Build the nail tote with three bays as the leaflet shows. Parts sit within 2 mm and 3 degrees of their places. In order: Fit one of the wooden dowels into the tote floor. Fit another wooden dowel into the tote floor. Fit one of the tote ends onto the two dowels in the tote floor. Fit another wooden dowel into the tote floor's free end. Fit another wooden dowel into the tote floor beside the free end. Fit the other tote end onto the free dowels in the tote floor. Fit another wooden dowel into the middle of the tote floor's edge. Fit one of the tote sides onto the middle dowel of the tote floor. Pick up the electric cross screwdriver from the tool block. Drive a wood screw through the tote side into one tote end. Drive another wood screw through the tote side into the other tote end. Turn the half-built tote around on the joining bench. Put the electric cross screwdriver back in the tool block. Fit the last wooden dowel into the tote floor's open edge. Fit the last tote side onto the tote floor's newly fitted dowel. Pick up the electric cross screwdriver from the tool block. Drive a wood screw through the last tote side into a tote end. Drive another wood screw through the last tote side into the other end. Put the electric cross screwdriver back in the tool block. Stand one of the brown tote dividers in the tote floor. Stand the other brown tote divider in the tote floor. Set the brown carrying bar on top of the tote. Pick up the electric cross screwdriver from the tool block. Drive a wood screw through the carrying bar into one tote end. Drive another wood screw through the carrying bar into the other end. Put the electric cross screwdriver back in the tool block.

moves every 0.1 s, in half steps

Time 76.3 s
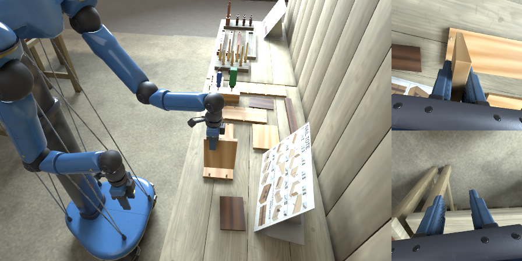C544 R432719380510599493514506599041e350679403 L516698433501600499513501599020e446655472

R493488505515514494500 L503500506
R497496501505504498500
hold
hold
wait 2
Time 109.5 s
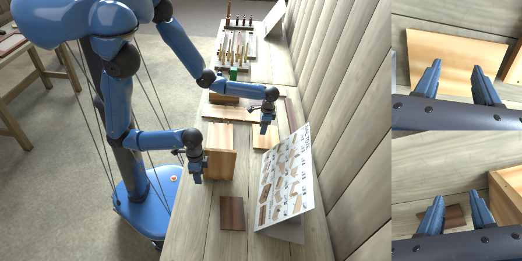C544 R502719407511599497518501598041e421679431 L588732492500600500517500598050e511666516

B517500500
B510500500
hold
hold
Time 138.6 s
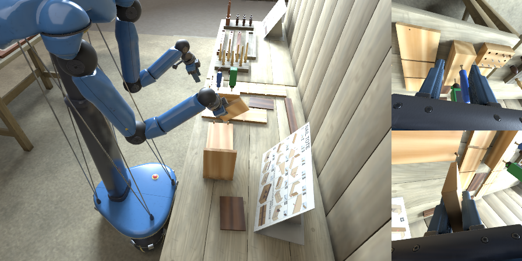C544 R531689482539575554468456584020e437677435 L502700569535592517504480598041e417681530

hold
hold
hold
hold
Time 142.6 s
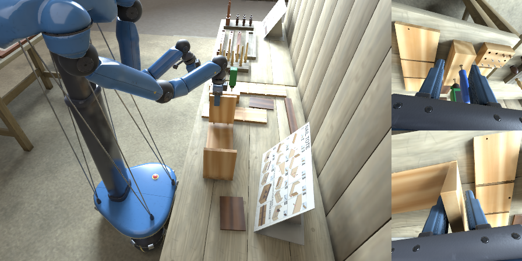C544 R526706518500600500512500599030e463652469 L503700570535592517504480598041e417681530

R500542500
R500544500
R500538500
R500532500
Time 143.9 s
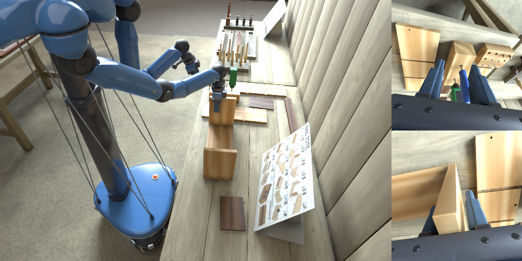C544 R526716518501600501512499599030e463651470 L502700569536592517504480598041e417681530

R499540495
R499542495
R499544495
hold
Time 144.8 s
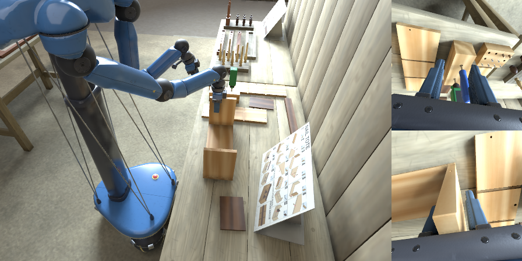C544 R526717518501600502512498599030e464650470 L502699569536592517504480598041e417681530

hold
R497514494 L510504503499500502479
R499478495
R501428498
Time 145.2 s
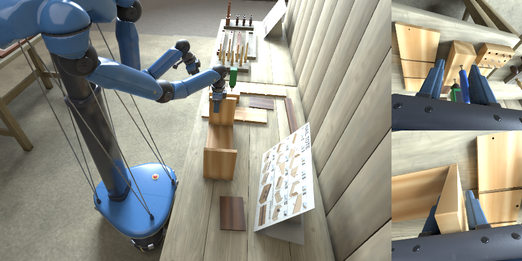C544 R526716518499600500512500599030e463652469 L503700570535592517504481598034e417681530

R500388500
R494392499
R494412499501500498500 L496500502
R499442495511496493500 L508514523503502502500
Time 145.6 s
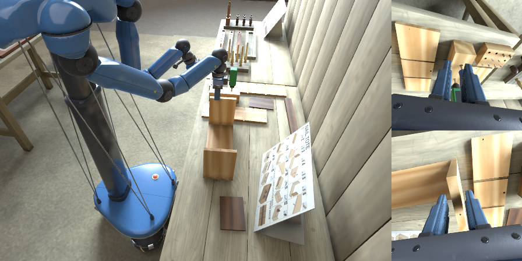C544 R526694518501600501512499599030e463651470 L503700570535592517504481598020e418681530

R502466485521494484500 L521526544504504505500
R494484458527496476500 L528532560502502508500
R483490433529498473500 L529534567501502510500
R470500411523502476500 L525532565500502512500
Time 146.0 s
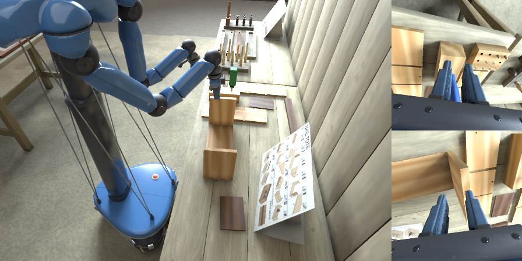C544 R524688509517597519507479598030e454664458 L508706582530594517508479598020e427682534

R461510399518506480500 L519528559499500511500
R457522393512510486500 L518524554496500511500
R453528393508512491500 L517520547494498510500
R449530395503514495500 L518516540492498509500
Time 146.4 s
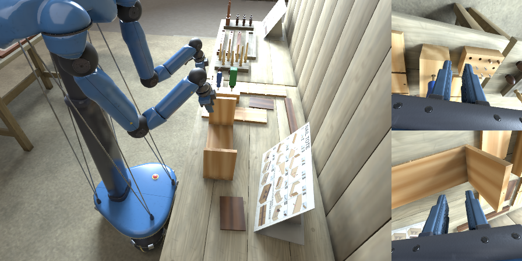C544 R515692487529591528510468594030e435677441 L513712594522596514509483598020e438681542

R447534396502514497500 L516516537492498509500
R441536397500514500500 L514514536491496511500
R436536399496514502500 L515512534490496513500
R435538403494512503500 L521514535492498514500
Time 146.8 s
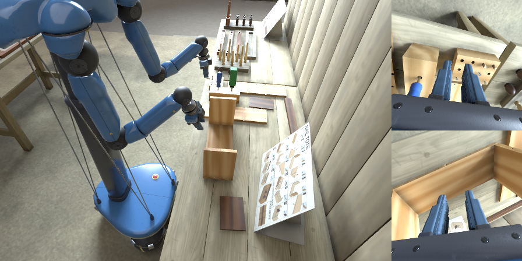C544 R502699464533591525520468592030e415682430 L516715602514599508508491599020e447678550

R433540404492508507500 L524516539491498516500
R435544401485498510500 L527520545492500518500
R440546399480488511500 L533524551495502520500
R447546396476484514500 L535526548497504521500
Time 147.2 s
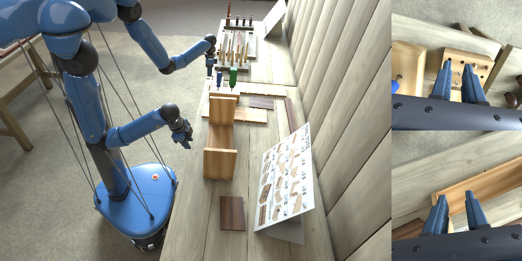C544 R488708443527595516521478595030e398681428 L522720612500600502509498600020e461671561

R449544391475484516500 L532524541499506518500
R448538390478490515500 L525520533501506514500
R440532392480498514500 L516516525501504510500
R439524410483504513500 L508510518501502507500
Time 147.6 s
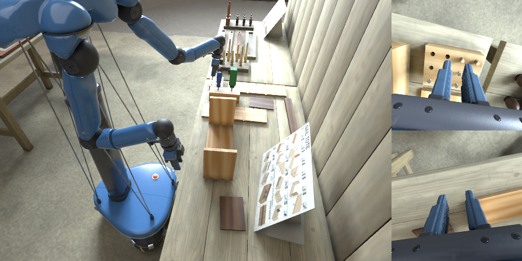C544 R476716419516599503515495599030e391680432 L528725619488599502513500599020e472662569

R445516434487506511500 L505506512
R464508461 L503504506
R488504484496502502500
L502500501
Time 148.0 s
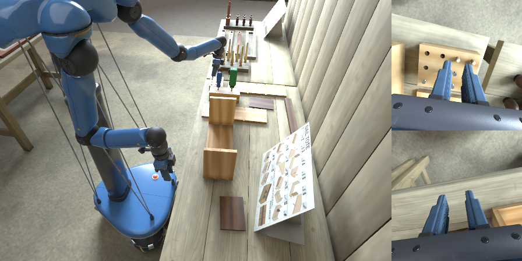C544 R468718410512599497518501598030e388679435 L529726621487599502513500599020e474660571

hold
R500500500
hold
hold
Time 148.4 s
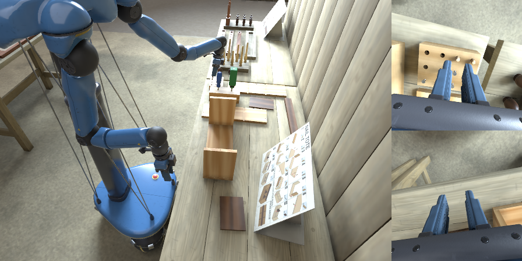C544 R469718410511599496518501598030e388679435 L529726621487599502513500599020e474660571

R498500499
hold
hold
L500522500
L502544501501502503500
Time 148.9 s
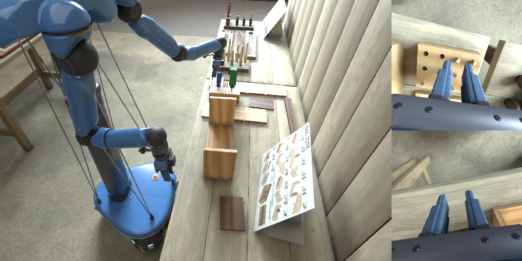C544 R468718410511599496518501598030e388679435 L529729621486599502513500599020e474659571

L501542503
L501530503
L500516500
hold
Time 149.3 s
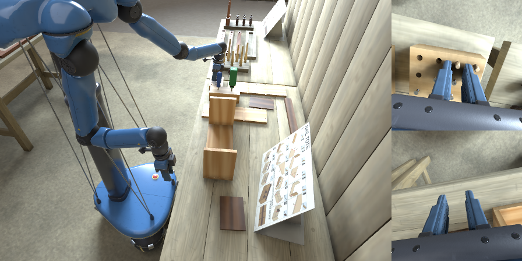C544 R469718410511599496518501598030e388679435 L529735622485599502514500599020e476657573

hold
L498500499
L498500499500500500480
L500500500
hold
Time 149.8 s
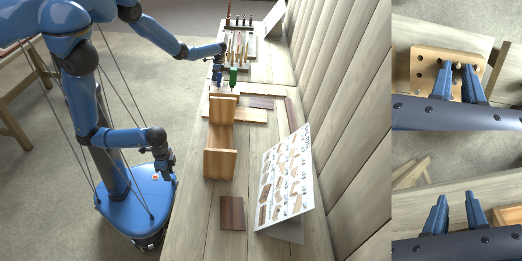C544 R468718410511599496518501598030e388679435 L529735621485599502514500599020e476657573

hold
hold
hold
hold
hold
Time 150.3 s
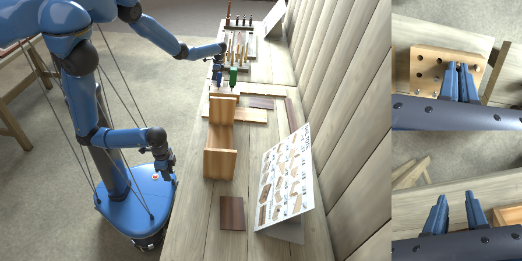C544 R468718410511599496518501598030e388679435 L529735621485599502514500599006e476657573

R500498500500500500540 L500488500
L500474500
L498462499
L501456498
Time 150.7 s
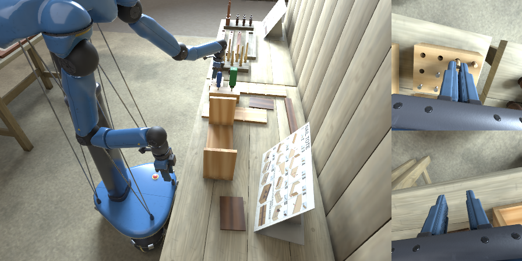C544 R469718410511599496518501598040e388679435 L529730621486599502514500599006e475659572

R501500498500496500500 L512458495501500498500
R505500499498492499500 L528460488502500497500
R514498496499486497500 L552452474506502494500
R521496496499480497500 L576440460509504492500
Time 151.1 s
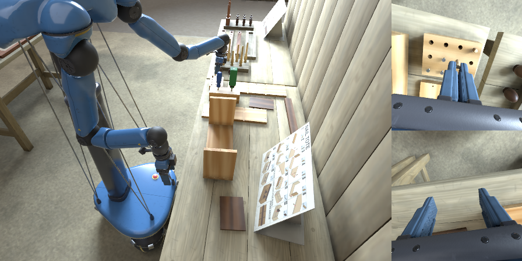C544 R470718409513599497512502599070e389679435 L536720619489599505515497599006e477658570

R524496495499476497500 L584436446509506489500
R525496493498474496500 L584436437510506487500
R527496493498474496500 L583438427510504487500
R530496492499472495500 L578440420508504486500
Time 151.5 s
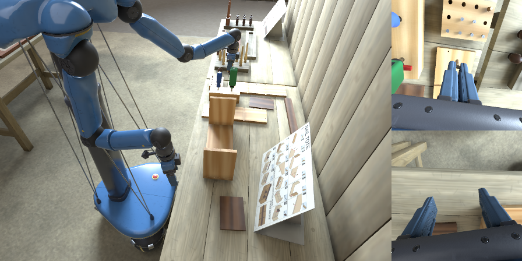C544 R476717408515599498493503600070e393680434 L554706605498599513518488598006e484656563

R532494493497472494500 L570446413506504485500
R533494491496472495500 L562452407506504485500
R535494490496472495500 L554458397506504485500
R538492490494470494500 L546466391504504484500
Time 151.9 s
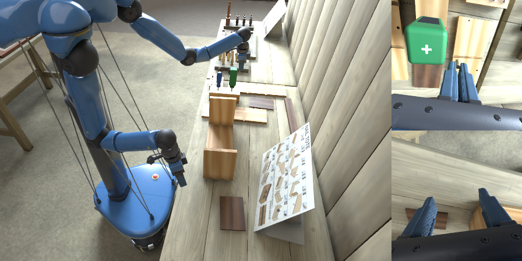C544 R483716406520598499472506596070e399681432 L568695584509598518519481596006e488656552

R540492491492470493500 L539474384503504483500
R544490491492470493500 L531482382503504483500
R547488490492468493500 L518492379503504483500
R548488488492468493500 L508504376502504485500
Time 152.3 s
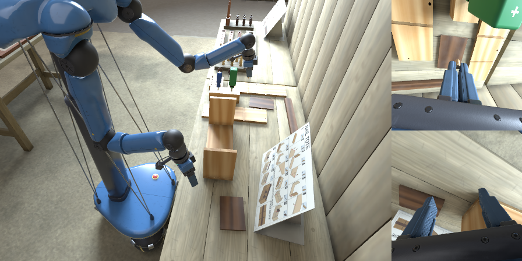C544 R493714404524597499450514586070e406682429 L575691558522595520519476595006e486660540

R551486488491470492500 L499514377500504484500
R551486488490470494500 L490520379500506484500
R552484490490470494500 L479530382498506483500
R552482490490470494500 L471536385497506485500
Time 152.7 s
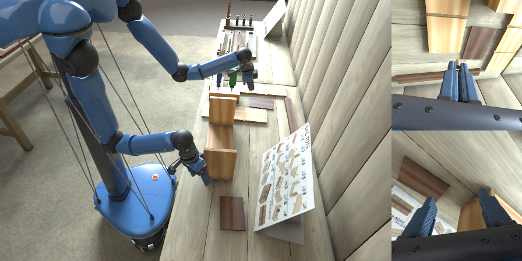C544 R504711401529596498433522570070e415681426 L573695531535592519519473594006e477667529

R552482493490472494500 L464540390496508484500
R552482493488472493500 L457544393495510485500
R552480493488472493500 L451548396495510485500
R551478495490472494500 L444548401493510484500
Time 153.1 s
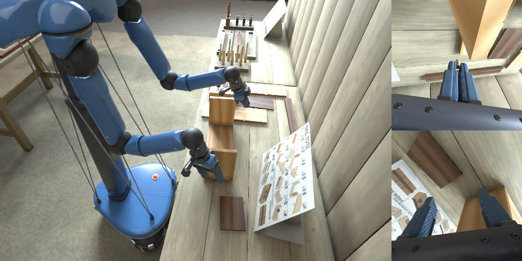C544 R516707400534594497420531552070e424680424 L564705507546588514522473594006e463674523

R551476495490472494500 L437548404490512485500
R550476496487472495500 L433550407490516485500
R549474498487472495500 L429548411488518484500
R549474498489472496500 L423544413486518485500
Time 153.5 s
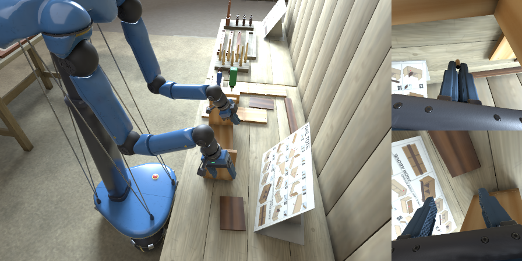C544 R527702399538592496412538530070e433678421 L549716487557582502529477593006e446679524

R547472499489470496500 L418542414485520487500
R547472499487470495500 L414538417484522488500
R546470501487470495500 L408534420481522489500
R543470501489470496500 L402530421478524490500
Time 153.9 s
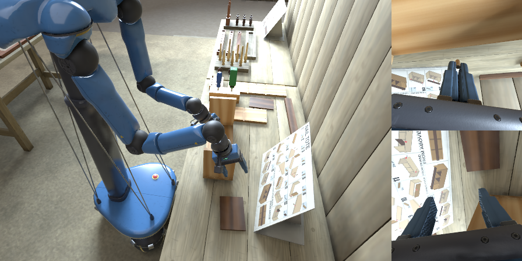C544 R538696399542591497409542506070e442675419 L530724468564575483542485590006e432682530

R543470501489470496500 L397524425475526491500
R540470502486472497500 L398520433476526493500
R531474502488476498500 L412514445479524497500
R523480499492482498500 L431508459483520497500
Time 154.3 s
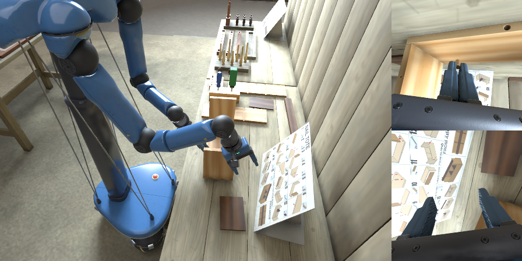C544 R546690399545589497412543483070e450671418 L509729454562567460557497582006e423681540

R513490501497490498500 L463504476489510499500
R504496500 L489500491496504500500
hold
L502500501
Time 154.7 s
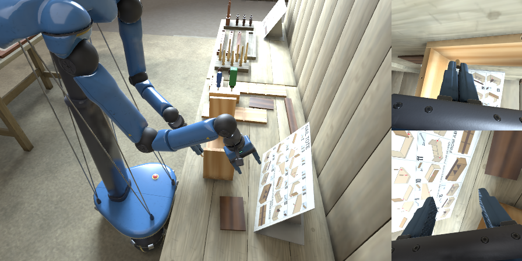C544 R548689399545589498413544478070e451671418 L504729451560564453561500579006e422681543

B500500501
B499496510
B497489524
B496485532
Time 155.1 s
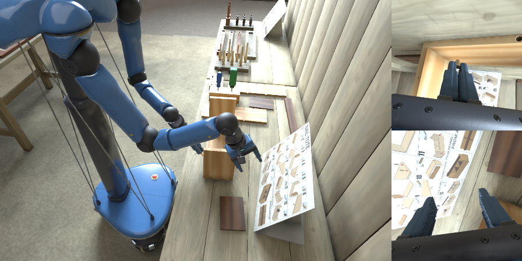C544 R550689403545589499414544475070e452671418 L504729453562565455558500581006e419681541

B497488526
B499494512
B499495511
B497490524
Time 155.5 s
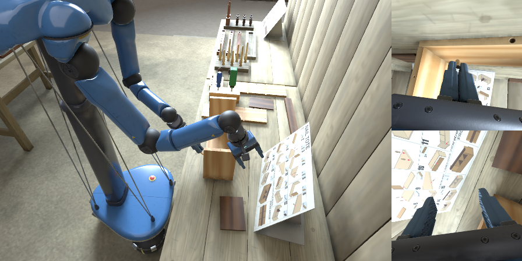C544 R552689407545589502415544471070e454671417 L504729454565565459553500584006e414681539

B495483541
B494477553
B493472562
B492469567
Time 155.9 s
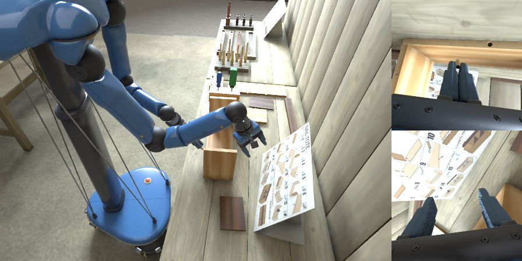C544 R559689423545589509421544458070e460671418 L504729463570564469540500592006e402681532

B492468569
B493470567
B494474562
B495478552
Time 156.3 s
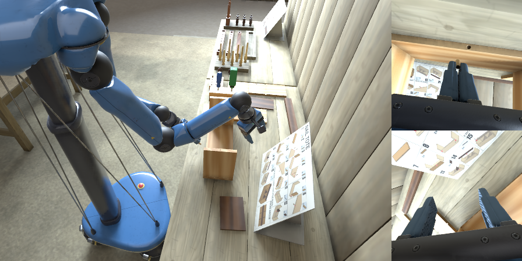C544 R563689444542589518431544443070e468671419 L501729471575565484521500598006e387681518

B496483539
B497490524
hold
hold
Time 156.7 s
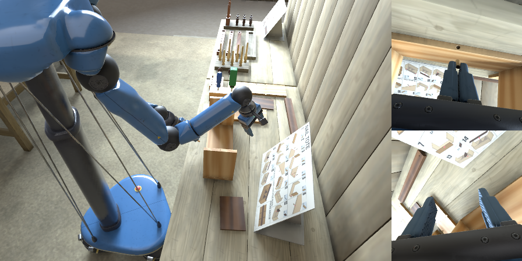C544 R564689452540589521436544437070e471671420 L500729475576565490513500599006e382681513

hold
hold
hold
hold
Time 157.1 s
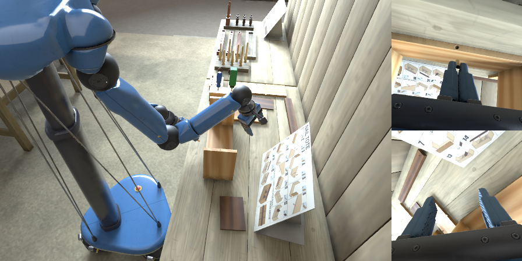C544 R564689453540589521436544437070e471671420 L500729476576565490513500599006e383681513

R492526507492490507500
R484556521486478515500 L501500502
R480580530484466521500 L502502503498498501500
R481594532484460523500 L503502505
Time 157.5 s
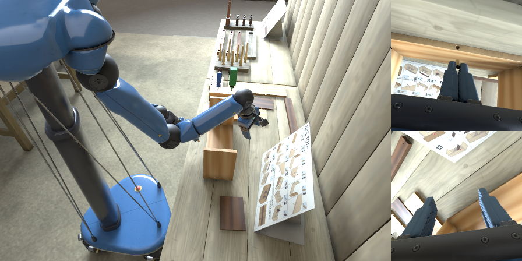C544 R561700456528594519443532425070e472670422 L500729475576565490512501599006e383681513

R479598535484456523500
R475594537483454522500 L502498499499500498500
R469590534482454520500
R464584534480456516500 L498498497502500499500
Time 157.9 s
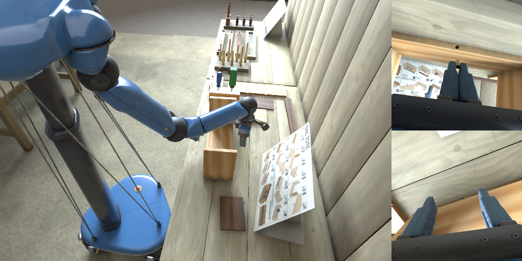C544 R556721464506599511468513406070e478665428 L500729476576564490512501599006e383681513

R468568528480464509500 L497498495
R474548520484474505500 L496496493
R487524510491486501500
R497506502
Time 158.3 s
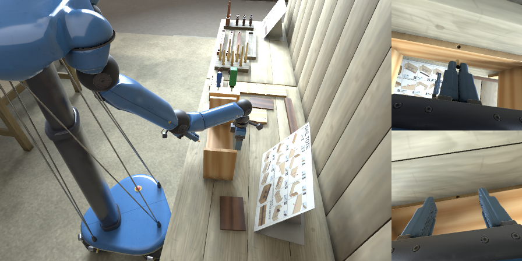C544 R550732469500600500488500401070e480662433 L500729475576564491512500599006e383681513

hold
R499500498
R500504500 L500500500502500499500
R499524503 L500508500500500488500
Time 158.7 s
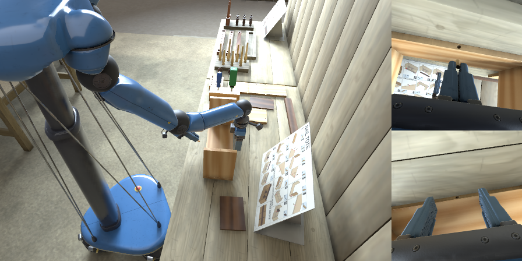C544 R550733469500600500488500401070e479662433 L500729474576564491512500599006e383681513

R500542504501502502500 L501514502497500479500
R499544503 L499518503497500474500
R501536502 L498518501497500471500
R498530501 L497518499498500473500
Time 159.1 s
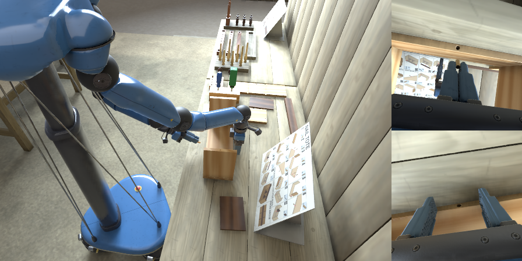C544 R550742469499600500488500401070e482659435 L500733475587549490511499599006e380681515

R496518500 L497516499496500477500
R493508500 L498512501498500480500
R494504501 L497512502499500482500
R496504500 L498512501498500480500
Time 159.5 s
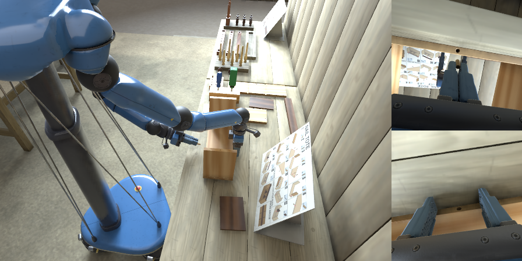C544 R549745469500600500487500401070e482659435 L499736475593535490511499599006e381681515

L500512500497500479500
L500512500497500479500
L497514499497500479500
R498500501 L510512497496500481500
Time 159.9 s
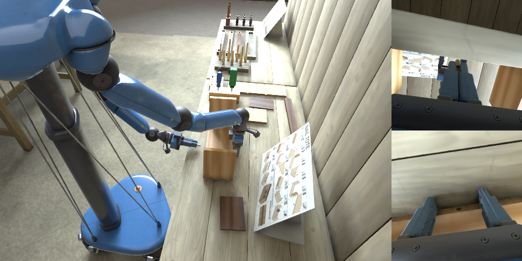C544 R549745469500600500488500401070e482659435 L499739475598519489511499599006e385681513

L532510495498502489500
L541508495500500496500
L528506496
R496500500 L517500497
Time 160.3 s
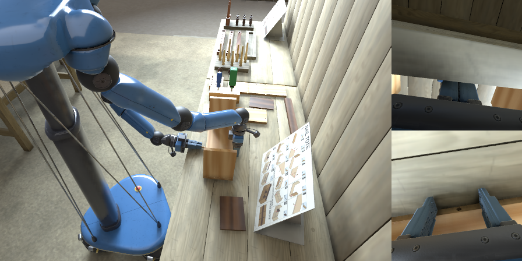C544 R549745469500600500488500401070e482659435 L506741474598514489512500599006e393682508

R491500501501500502500 L516496500
R488502500 L515496498
L511496498499500498500
hold
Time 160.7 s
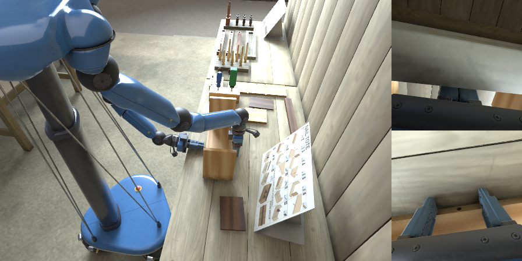C544 R549745469500600501488501401070e481660435 L508741474598514488512499599006e395682507

L508496498
hold
L511496498
R486504499 L517494497
R484504500499500505500 L519494496
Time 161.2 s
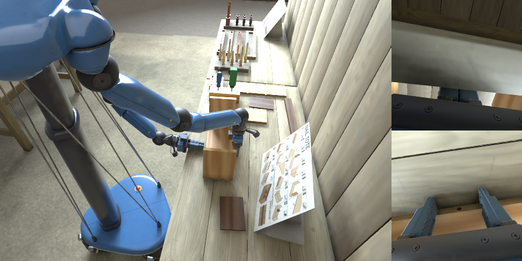C544 R549745469501600501488501401070e481660435 L508741474598514488512500599006e395682507

hold
hold
R491502501499500503500 L508496498499500498510
R498500501501500502500 L502498499
